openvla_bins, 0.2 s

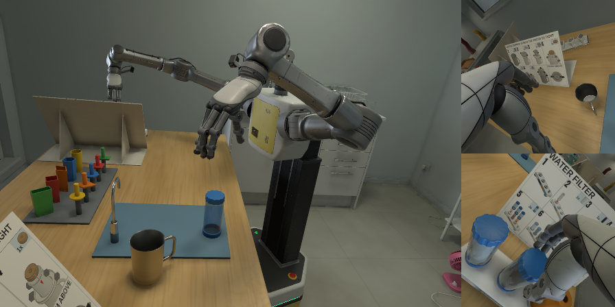R -577 -254 1550, -12 92 38, 25 40 -88, 66, tips 12 10 134, 26 92 136, 7 92 136, -11 43 71. L -21 -23 660, -10 92 39, 63 -24 74, 104, tips 9 10 133, 25 -112 135, 6 -113 135, -11 -113 131. Base. Camera 601, 10 -92 -39

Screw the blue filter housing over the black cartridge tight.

128 129 128 130 99 116 163 128 128 128 128 128 128 128 128 128 128 128 128 128 128 128 128 128 128 255 128 128 128 128 128 128 128 128 128 128 128 128 128 128 128
